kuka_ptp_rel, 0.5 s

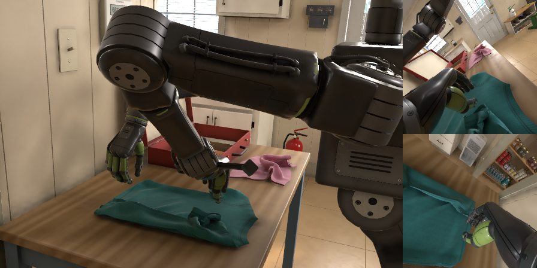R joints 82 16 -91 59 102 -62 -41, 573 -30 68, -3 -18 -98, 18 97 -18, 22, tips 15 28 124, 21 65 125, 4 65 125, -12 66 121, -27 68 109. L joints 105 25 -142 123 120 17 -36, 326 -28 70, 4 -35 -93, -11 93 -36, 22, tips 15 -29 124, 21 -65 125, 4 -66 125, -13 -66 121, -27 -68 109. Torso joints 447. Base. Camera 60 791 461, 35 -90 -27, -93 -38 4

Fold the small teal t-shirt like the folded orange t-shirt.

R: PTP_REL {A1 0.19, A2 15.41, A3 3.47, A4 15.82, A5 3.04, A6 1.16, A7 -0.77}
R: GRIP(22.0)
L: PTP_REL {A1 12.15, A2 -4.02, A3 -3.14, A4 3.57, A5 10.75, A6 -2.51, A7 1.35}
L: GRIP(21.8)
